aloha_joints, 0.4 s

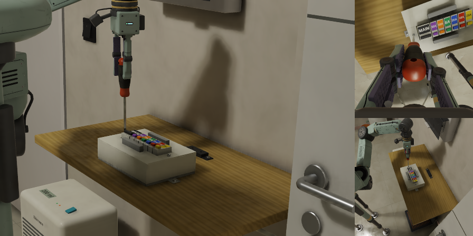R joints -53 113 57 104 -123 -113 -27, 607 -45 227, 0 -1 -100, -62 -78 0, 30. Torso joints 619. Base. Camera -564 -897 543, 82 49 -29, 52 -85 3
[-0.917, 1.970, 0.994, 1.824, -2.147, -1.965, -0.473, 0.25, 0.619, 0.000, 0.000, 0.000]

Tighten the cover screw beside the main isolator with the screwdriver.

[-0.909, 1.950, 0.993, 1.832, -2.130, -1.973, 0.477, 0.17, 0.619, 0.000, 0.000, 0.000]
